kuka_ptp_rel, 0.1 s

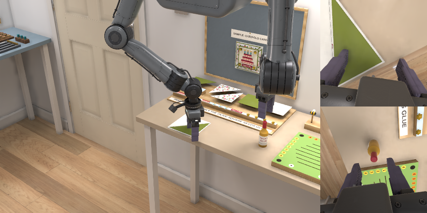R joints -40 19 -19 122 -7 -78 -57, 161 -183 157, 0 0 -100, 100 0 0, 50. L joints -20 24 -62 91 15 -60 7, 62 92 15, 0 1 -100, -70 -72 -1, 93. Torso joints 772. Base. Camera -1146 -764 963, 67 57 -48, 63 -77 -4

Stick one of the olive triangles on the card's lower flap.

; hold
